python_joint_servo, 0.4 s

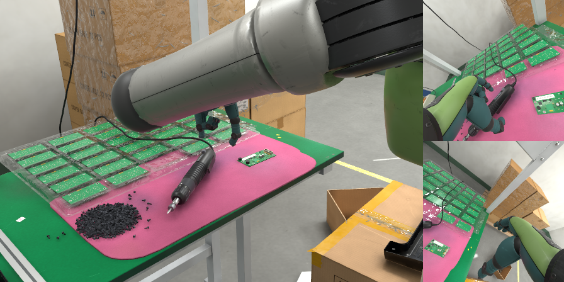R joints 63 40 -46 101 46 -91 42, 615 -217 301, 0 0 -100, 100 0 0, 96, tips 15 -12 123, 21 106 124, 4 106 125, -13 107 122, -28 104 102. L joints 65 16 -86 88 27 -89 94, 591 18 99, 4 1 -100, -94 -35 -4, 45, tips 15 -6 122, 15 -90 125, 6 -44 74, -10 -40 66, -21 -39 60. Camera -212 583 531, 75 -51 -41, -58 -81 -5
right.servo_j([1.097, 0.704, -0.802, 1.769, 0.802, -1.593, 0.727])
right.gripper.move(0.096)
right.move_thumb(0.015, -0.012, 0.123)
right.move_index(0.021, 0.106, 0.124)
right.move_middle(0.004, 0.106, 0.125)
right.move_ring(-0.013, 0.107, 0.122)
right.move_little(-0.028, 0.104, 0.102)
left.servo_j([1.135, 0.276, -1.494, 1.536, 0.469, -1.548, 1.641])
left.gripper.move(0.045)
left.move_thumb(0.015, -0.006, 0.122)
left.move_index(0.015, -0.090, 0.125)
left.move_middle(0.006, -0.044, 0.074)
left.move_ring(-0.010, -0.040, 0.066)
left.move_little(-0.021, -0.039, 0.060)

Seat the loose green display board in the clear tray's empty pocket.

left.servo_j([1.135, 0.147, -1.517, 1.395, 0.494, -1.370, 1.456])
left.gripper.move(0.037)
left.move_thumb(0.015, -0.012, 0.112)
left.move_index(0.015, -0.083, 0.114)
left.move_middle(0.005, -0.044, 0.074)
left.move_ring(-0.011, -0.040, 0.066)
